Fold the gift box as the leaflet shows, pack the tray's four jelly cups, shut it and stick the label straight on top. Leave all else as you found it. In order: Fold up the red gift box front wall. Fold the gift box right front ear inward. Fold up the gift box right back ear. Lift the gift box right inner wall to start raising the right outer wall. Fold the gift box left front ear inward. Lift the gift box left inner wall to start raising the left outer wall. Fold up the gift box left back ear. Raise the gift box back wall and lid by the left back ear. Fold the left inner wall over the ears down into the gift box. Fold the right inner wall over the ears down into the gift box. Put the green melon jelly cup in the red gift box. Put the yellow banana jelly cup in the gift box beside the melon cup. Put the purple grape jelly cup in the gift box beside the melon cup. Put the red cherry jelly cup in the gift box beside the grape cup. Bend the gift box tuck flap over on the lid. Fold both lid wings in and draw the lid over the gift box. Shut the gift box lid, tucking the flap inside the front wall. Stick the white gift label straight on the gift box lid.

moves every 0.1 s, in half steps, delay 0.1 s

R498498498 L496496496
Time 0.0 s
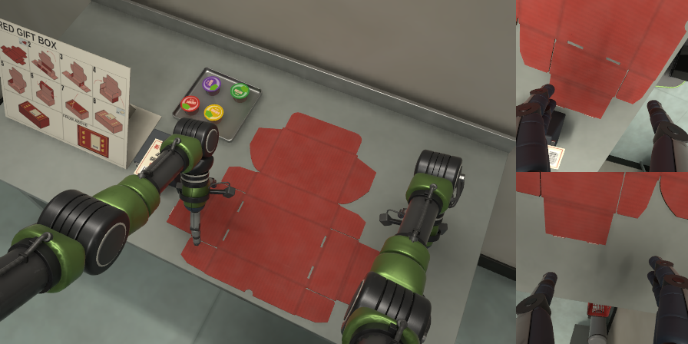C564 R583758331500600500512500599126t500425646i512574647m488574647e547674276 L465764353500600500488500401126t500575645i512426647m488426647e438663302

B502500495
B506498481
R498498498 B512496463
B517495448
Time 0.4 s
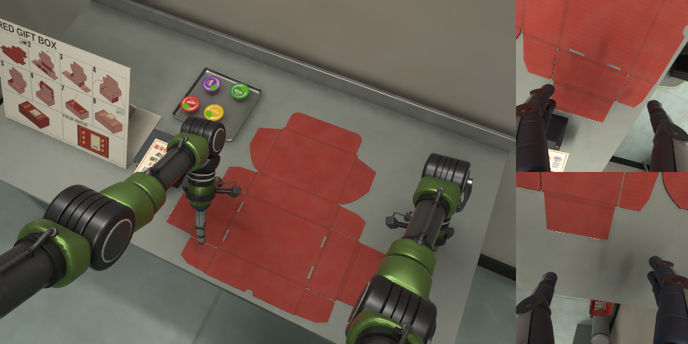C564 R587757328500600500516500599126t500425646i512574647m488574647e549674275 L471764354500600500484500401126t500575645i512426647m488426647e441662304

B520495440
B520494438
B518494443
B514495455
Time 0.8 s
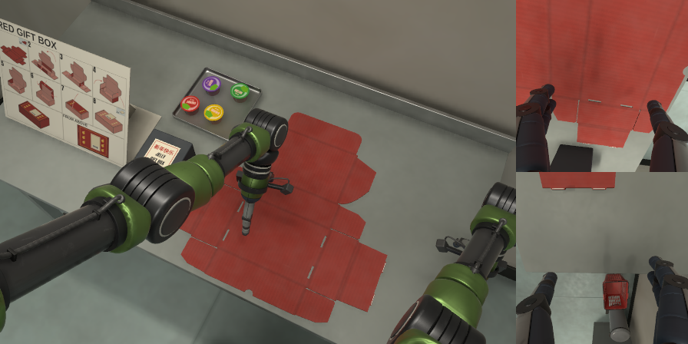C564 R611758312500600500534501594126t500425646i512574647m488574647e562674267 L501764359500600500466500406126t500575645i512426647m488426647e461662314

B509497471
B503499488
hold
R492494499
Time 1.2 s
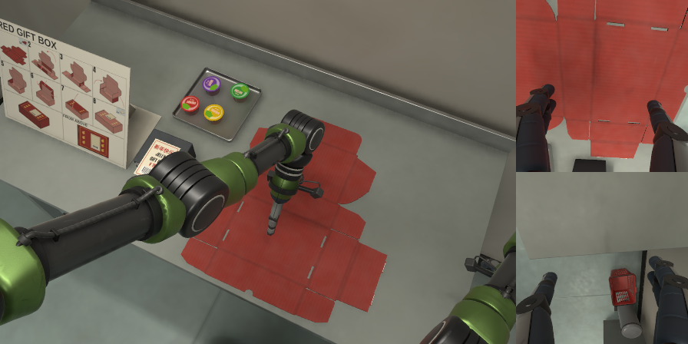C564 R620758303499600500541500591126t500425646i512574647m488574647e568675260 L514764358499600500459500409126t500575645i512426647m488426647e472663317

hold
hold
hold
hold
